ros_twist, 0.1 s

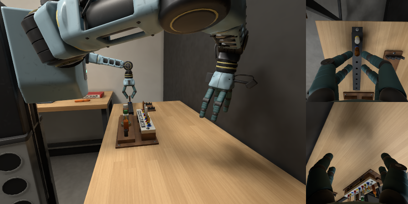R 507 -277 152, -6 12 -99, -91 -41 0, 110, tips 19 -63 131, 19 63 131, -19 63 131, -19 -63 131. L 421 434 78, 0 0 -100, 96 -27 0, 17, tips 19 16 131, 19 -17 131, -19 -19 131, -19 18 131. Base. Camera 105 -625 309, 42 87 -25, 90 -43 -1

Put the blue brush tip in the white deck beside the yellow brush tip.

right_twist: {linear: {x: 0.000, y: 0.000, z: 0.000}, angular: {x: 0.00, y: 0.00, z: 0.00}}
right_gripper: {position: 0.110}
right_thumb: {thumb_x: 0.000, thumb_y: 0.000, thumb_z: 0.000}
right_index: {index_x: 0.000, index_y: 0.000, index_z: 0.000}
right_middle: {middle_x: 0.000, middle_y: 0.000, middle_z: 0.000}
right_ring: {ring_x: 0.000, ring_y: 0.000, ring_z: 0.000}
left_twist: {linear: {x: 0.002, y: 0.001, z: -0.007}, angular: {x: 0.00, y: 0.00, z: 0.00}}
left_gripper: {position: 0.006}
left_thumb: {thumb_x: 0.000, thumb_y: -0.010, thumb_z: 0.000}
left_index: {index_x: 0.000, index_y: 0.010, index_z: 0.000}
left_middle: {middle_x: 0.000, middle_y: 0.000, middle_z: 0.000}
left_ring: {ring_x: 0.000, ring_y: 0.000, ring_z: 0.000}
cmd_vel: {linear: {x: 0.000, y: 0.000}, angular: {z: 0.00}}
